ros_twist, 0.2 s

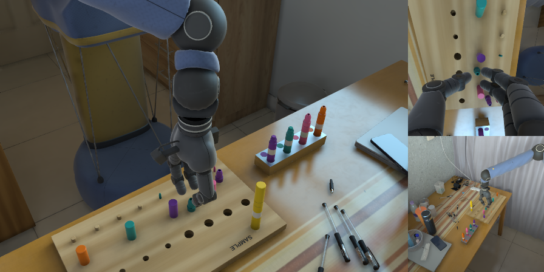R 893 -182 81, -6 0 -100, -100 4 6, 18, tips 0 -21 177, 15 20 178, -15 20 178. Base. Camera 1369 -461 686, -65 42 -64, 54 84 0

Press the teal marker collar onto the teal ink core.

twist: {linear: {x: -0.003, y: -0.001, z: -0.011}, angular: {x: 0.00, y: 0.00, z: 0.00}}
gripper: {position: 0.018}
thumb: {thumb_x: 0.000, thumb_y: 0.000, thumb_z: 0.000}
index: {index_x: 0.000, index_y: 0.000, index_z: 0.000}
middle: {middle_x: 0.000, middle_y: 0.000, middle_z: 0.000}
cmd_vel: {linear: {x: 0.000, y: 0.000}, angular: {z: 0.00}}
